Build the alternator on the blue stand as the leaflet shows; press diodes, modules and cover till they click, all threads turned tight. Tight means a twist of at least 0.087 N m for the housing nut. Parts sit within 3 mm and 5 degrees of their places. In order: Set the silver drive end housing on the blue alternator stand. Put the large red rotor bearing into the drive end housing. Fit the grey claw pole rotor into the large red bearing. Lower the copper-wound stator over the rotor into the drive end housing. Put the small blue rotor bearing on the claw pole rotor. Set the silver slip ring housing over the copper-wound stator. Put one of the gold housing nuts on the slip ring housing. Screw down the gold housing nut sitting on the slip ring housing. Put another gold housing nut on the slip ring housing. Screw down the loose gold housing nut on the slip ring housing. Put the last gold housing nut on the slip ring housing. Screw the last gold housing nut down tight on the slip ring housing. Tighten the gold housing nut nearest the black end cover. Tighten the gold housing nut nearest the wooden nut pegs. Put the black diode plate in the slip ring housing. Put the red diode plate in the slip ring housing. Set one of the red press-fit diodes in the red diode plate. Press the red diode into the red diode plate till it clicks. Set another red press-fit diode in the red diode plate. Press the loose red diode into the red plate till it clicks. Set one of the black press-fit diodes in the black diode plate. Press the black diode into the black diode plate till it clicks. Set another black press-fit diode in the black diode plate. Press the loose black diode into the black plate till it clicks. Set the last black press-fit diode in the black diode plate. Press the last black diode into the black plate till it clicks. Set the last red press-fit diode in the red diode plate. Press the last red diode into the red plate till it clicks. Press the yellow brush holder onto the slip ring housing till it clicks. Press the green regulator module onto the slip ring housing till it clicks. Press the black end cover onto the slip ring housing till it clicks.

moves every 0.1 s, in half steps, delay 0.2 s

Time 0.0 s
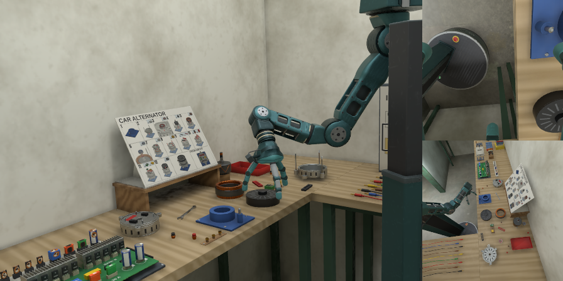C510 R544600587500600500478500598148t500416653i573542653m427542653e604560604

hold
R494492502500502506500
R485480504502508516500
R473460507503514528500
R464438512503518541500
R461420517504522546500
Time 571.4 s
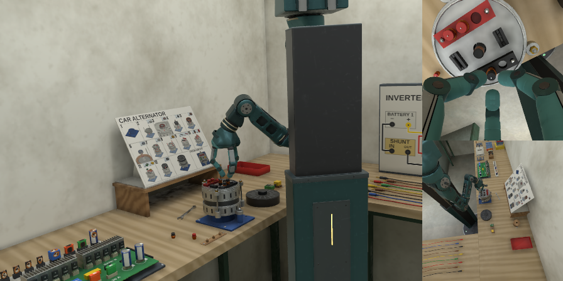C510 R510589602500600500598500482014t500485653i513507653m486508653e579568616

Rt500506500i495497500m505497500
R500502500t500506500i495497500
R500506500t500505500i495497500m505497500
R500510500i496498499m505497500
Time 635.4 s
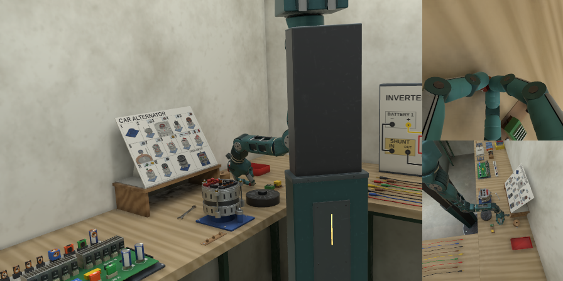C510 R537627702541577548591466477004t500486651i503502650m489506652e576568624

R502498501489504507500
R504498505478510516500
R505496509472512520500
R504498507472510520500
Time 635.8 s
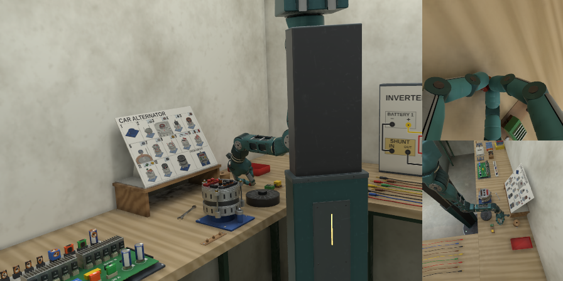C510 R538627702539581543592468477004t500486651i503502650m489506652e575568626

R504498507475510521500t500502500m503497498
R506500507475510521500
R506500507475512521500
R506500507475512521500
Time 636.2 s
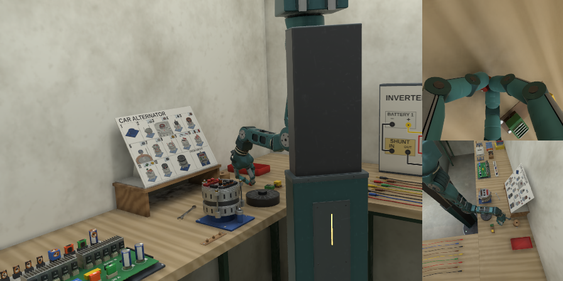C510 R538627703528593523594478475004t500486652i503502650m489506652e574567631

R506500507475510523500
R505502505475510523500
R506502507477512523500
R508504506478512525500
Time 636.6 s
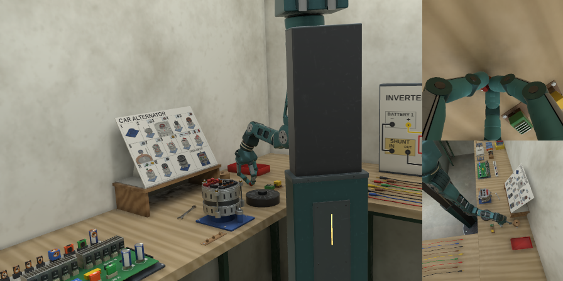C510 R539627704513599502595489471004t500486652i503502650m489506652e574565638

R507504504478510525500
R507504504480510524500
R507504504480510526500t500503499i499499500m503497498
R507506504480510526500
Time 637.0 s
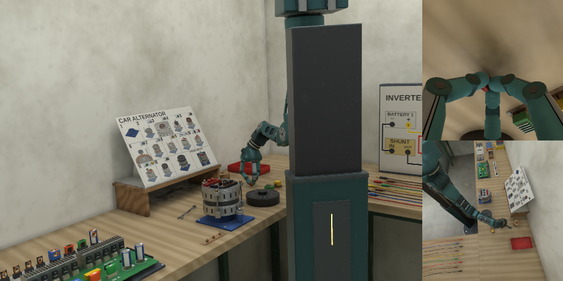C510 R540628705494599485593500464004t500486652i503502650m489506652e576564644

R507506504480512526500
R507506502482510524500m504497498
R504504501488506516500
hold
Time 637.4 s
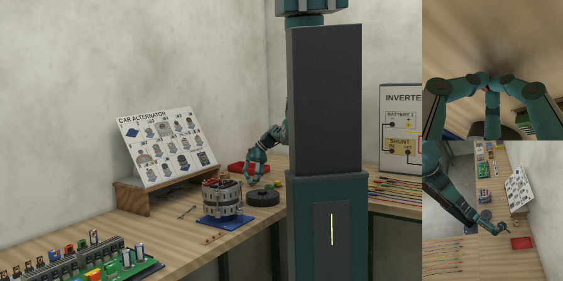C510 R541629705473592472589512455004t500486652i503502651m489506652e579561651

hold
hold
hold
R502502499501500502500
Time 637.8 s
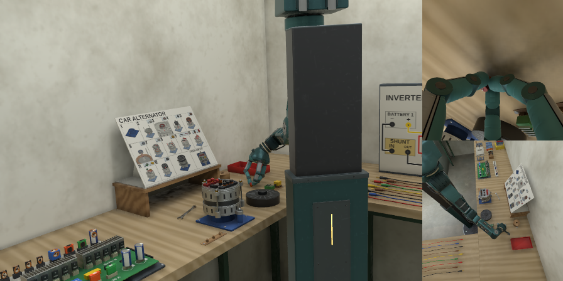C510 R541629705468590469587515454004t500486652i503502651m489506652e580561652

R502504499502500506500
R502506499502500506500
R502504499502500506500
R502504499
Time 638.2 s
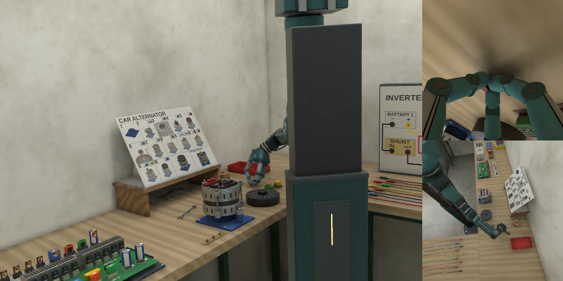C510 R541630705466589469587517454004t500486652i503502651m489506652e580561652

hold
hold
hold
Rt500501500m502498499
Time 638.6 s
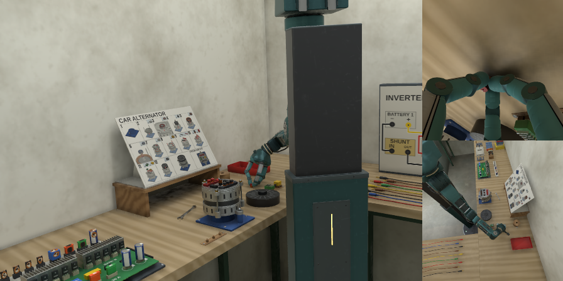C510 R541630705464588470587519454004t500486652i503502651m489506652e581561652

Rt500501500i499500500m501500500
Rt500499500i501501500m499501500
Rt500498500i502501500m498501500
Rt500497500i503502500m498501500
Rt500497500i503502500m497501500
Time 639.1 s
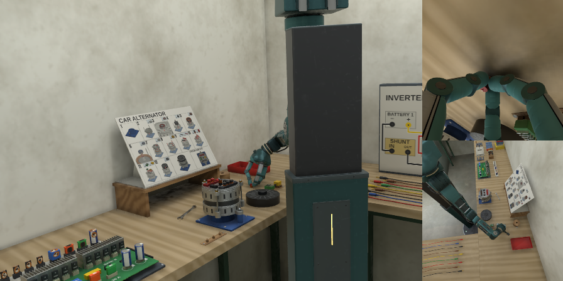C510 R541630705464588470587519454005t500485652i503502651m488507652e581561652

Rt500496500i510506501m496502500
Rt500498500i510506501
Ri509505502
Ri508504502
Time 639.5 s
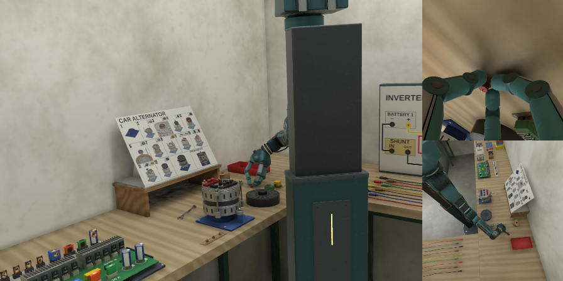C510 R541630705465588470587519454015t500481652i509505651m485509652e581561652

Ri508504503
Ri508505503
Ri509505503
R500500500i509505504
Ri510506504
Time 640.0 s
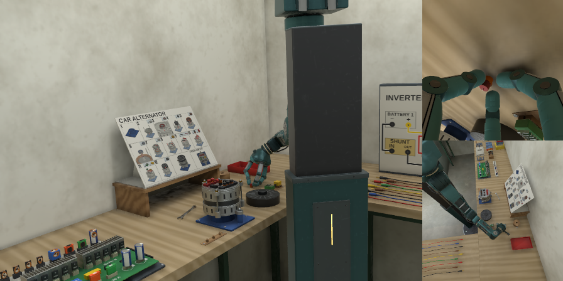C510 R541630705464588470587519454019t500481652i513507650m483510652e581561652

R500498500i510506504
R501498502
hold
R502500499
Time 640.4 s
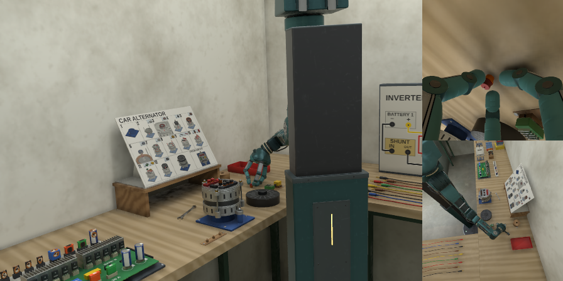C510 R541629705464589470587519454022t500481652i517510652m483510652e581561652

hold
R500502500i507504503
hold
Ri506503503
R498504499503500495500
R495502497510502485500
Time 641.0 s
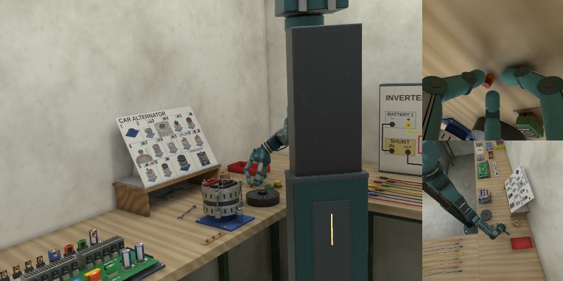C510 R541629705464589470587519454023t500481652i518511653m483510652e581561652

R492502494518504476500i505503502
R489500491523504471500i504502502
R489500491523502471500
R489500491523502471500i502501501
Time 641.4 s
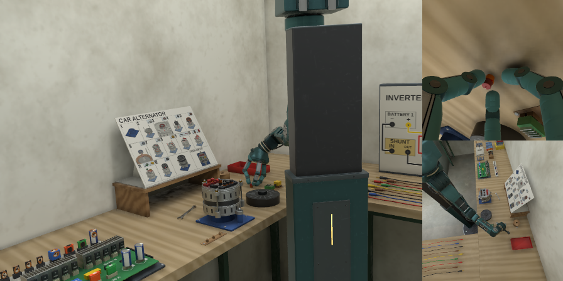C510 R540629704476595479588513454024t500481652i519511654m483510652e579564642

R490500492522504473500i499499499
R493500496519504478500i496498498
R495500497513502486500i496497498
hold
